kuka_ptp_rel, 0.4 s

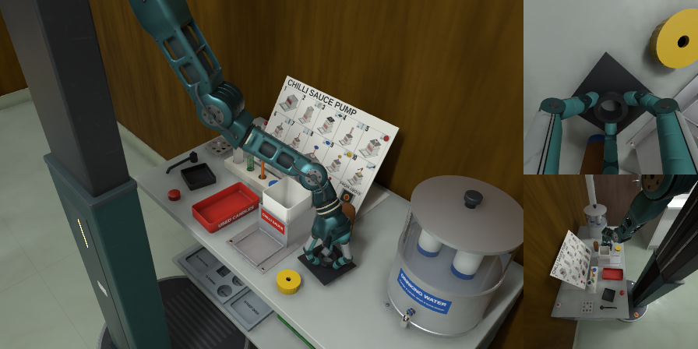R joints 62 22 43 -33 -32 -130, 265 -407 31, 1 0 -100, -2 100 0, 40, tips 0 -28 152, 25 14 152, -24 14 152. Torso joints 835. Base. Camera -382 -836 907, 54 56 -62, 72 -69 1

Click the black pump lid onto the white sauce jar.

PTP_REL {A1 -0.55, A2 -6.40, A3 24.43, A4 8.49, A5 -16.64, A6 -10.99}
GRIP(24.9)
